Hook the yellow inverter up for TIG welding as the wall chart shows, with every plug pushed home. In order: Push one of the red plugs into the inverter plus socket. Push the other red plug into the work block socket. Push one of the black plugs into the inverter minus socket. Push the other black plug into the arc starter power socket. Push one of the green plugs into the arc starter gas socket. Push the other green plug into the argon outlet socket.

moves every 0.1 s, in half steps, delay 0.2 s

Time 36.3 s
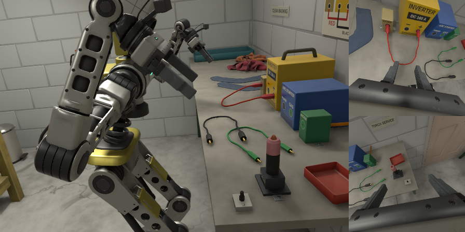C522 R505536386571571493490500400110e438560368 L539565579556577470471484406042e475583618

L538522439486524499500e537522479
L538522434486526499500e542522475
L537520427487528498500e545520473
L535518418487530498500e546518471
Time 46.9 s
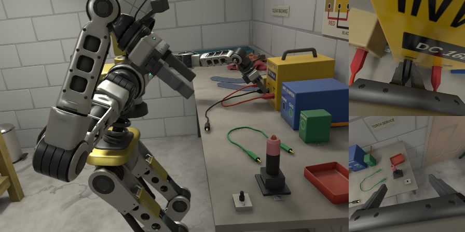C522 R504536386571570493490500400110e438560368 L598603567557582499498500400020e509567609

L502500499
L496498498
hold
R500500500 L496498498
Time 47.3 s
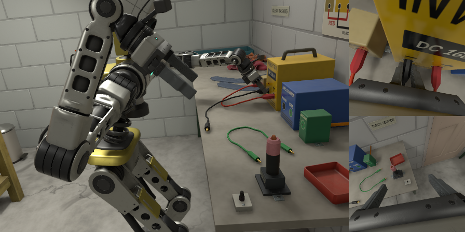C522 R506536386570571493490500400110e438560368 L598603567559581499499500400020e508567610

hold
L494498500
L494498500500500500523
L497498500
L500498500
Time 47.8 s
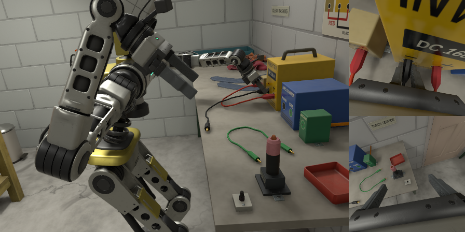C522 R506536386570571493490500400110e438560368 L598603567559581499499500400034e507567610

L500500500
L497500500
L492494499
L487486498500502500500
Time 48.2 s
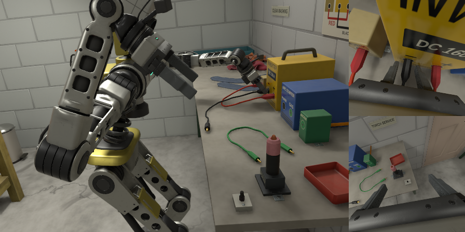C522 R506536386571571493490500400110e438560368 L597603567559581499499500400043e507567610

L474472491500504500500
L459464482500510500500
L450470469500522500500
L445482460500532500500
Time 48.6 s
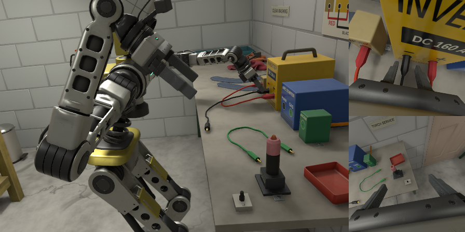C522 R506536386570571493490500400110e438560368 L591597564559581497495500400043e505565612

L443492454501536502500
L444494453501538502500
L445498450500538500500
L443502451501538502500
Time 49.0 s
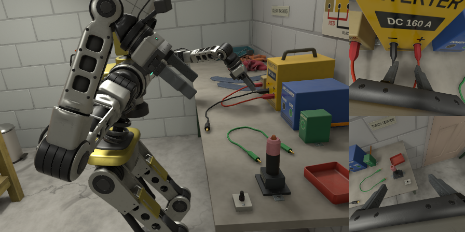C522 R506536386571571493490500400110e438560368 L579595555556581482469501405043e499562616

L443504451501538502500
L445506450500536503500
L445506450498536501500
L446506451500538500500
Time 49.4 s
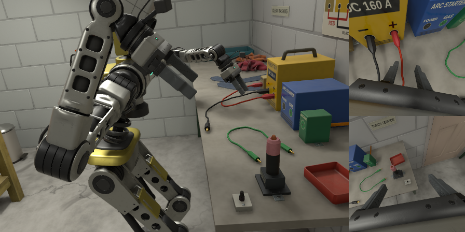C522 R506536386571571493490500400110e438560368 L566595544548581468443501418043e496562618

L443506451501538502500e500496500
L443508451501538502500e503494500
L443506451500538500500e508502494
L443506451501538502500e512510493
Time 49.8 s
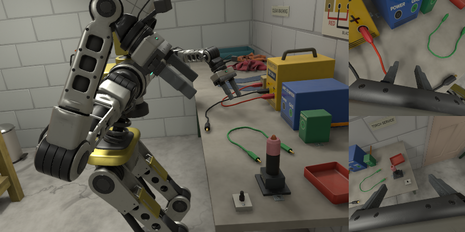C522 R506536386571571493490500400110e438560368 L554597533537582456422501437043e495561618

L443508451501538502500e515510493
L443508451500536500500
L442508452501536502500
L443508454501538502500
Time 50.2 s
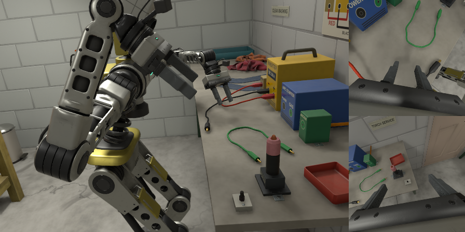C522 R506536386570571493490500400110e438560368 L541598523523582448408502462043e498563616

L443510454500538503500
L443514454500536503500
L447520459500536500500
L455524465500536500500
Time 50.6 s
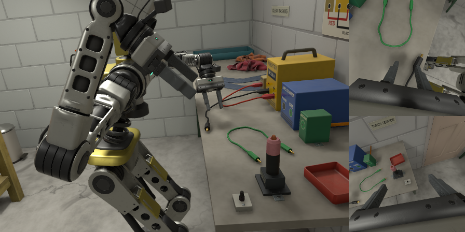C522 R506536386571571493490500400110e438560368 L528601513506583444401501489043e505567612

L469524479501532502500
L484522490501524502500
L495514497500514500500
hold
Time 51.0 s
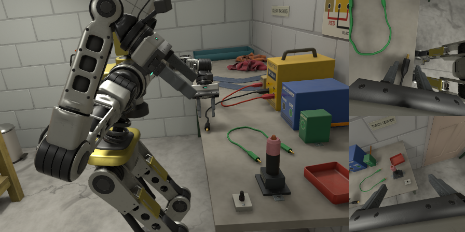C522 R506536386571571493490500400110e438560368 L521606508493583445401500513043e509571607

hold
hold
L502502499500500500490
L500506497
L500514494
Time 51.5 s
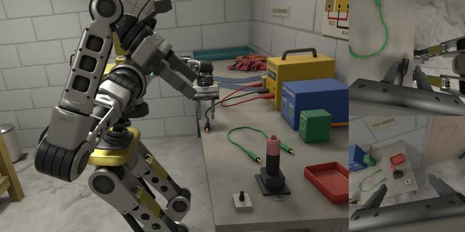C522 R506536386571571493490500400110e438560368 L521606508492583445401500515037e509572607

L501518492
L499520490
L498522491
L495520494501500502500
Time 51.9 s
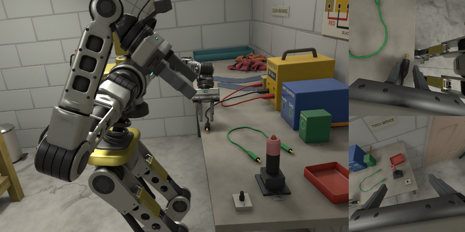C522 R506536386571571493490500400110e438560368 L521610506492583445401500515033e509574606

L490516498
L487512500
L486510502
L490508501
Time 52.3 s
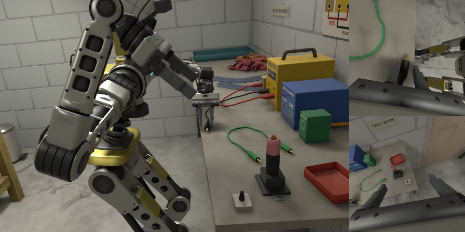C522 R506536386570571493490500400110e438560368 L519614505491583445401500515033e509576605

L496508501
L498506501
hold
hold
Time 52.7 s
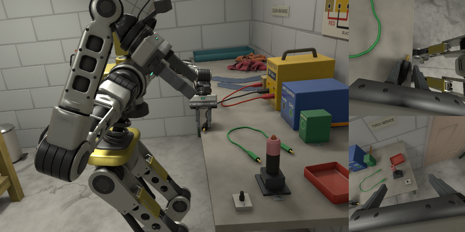C522 R506536386571571493490500400110e438560368 L517615505491583445401500515033e508576606

L500500500500500500467
hold
hold
hold
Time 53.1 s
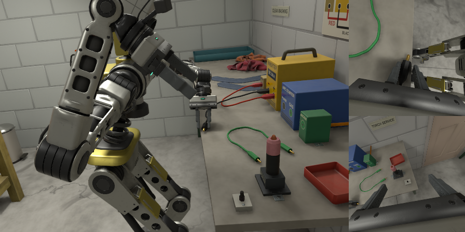C522 R506536386571571493490500400110e438560368 L517616505491583445401500515020e508576606

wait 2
L500494500
L503486500
L513472500500494500500
L527464501500486500500
L538466502500476500500
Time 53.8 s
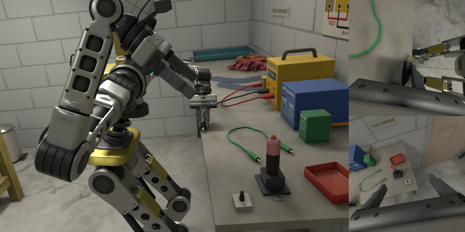C522 R506536386571571493490500400110e438560368 L518613505492583445401500515020e509575606

L548474504500466500500e507482499
L555482506500462500500
L556486505502464499500
L556488505502464499500
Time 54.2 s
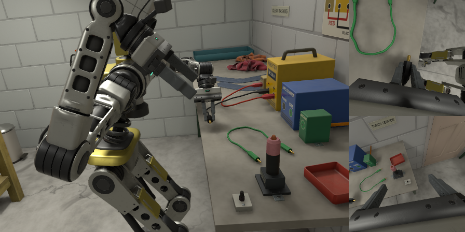C522 R506536386571571493490500400110e438560368 L527607506503583445400500494020e510572606

L558490506500462500500
L558492506500462500500
L558494506500464500500
L556494508499464498500
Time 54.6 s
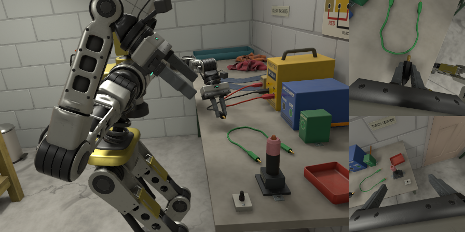C522 R506536386571571493490500400110e438560368 L540604507518584448406500466020e513572604

L556494508500464497500
L556496508502464499500
L556496508500462500500
L556498508500462500500
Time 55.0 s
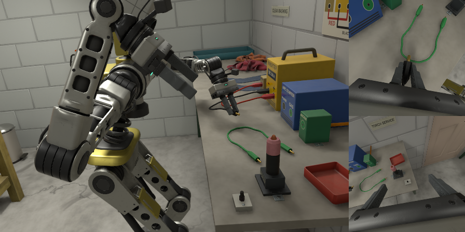C522 R506536386571571493490500400110e438560368 L552603508532583455419500442020e516572600

L556498508500464500500
L555496509500464500500
L556496510502464499500
L556498510502464499500e522496471
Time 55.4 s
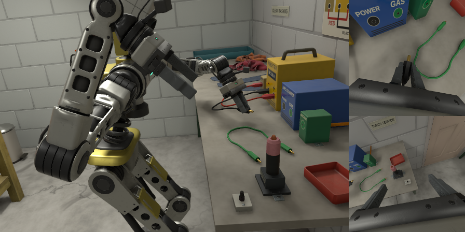C522 R506536386571571493490500400110e438560368 L565603510543584466438500421020e520573595

L555498509500462500500e524494467
L555498509500462500500e523496468
L553500507500464500500
L550502507500464500500
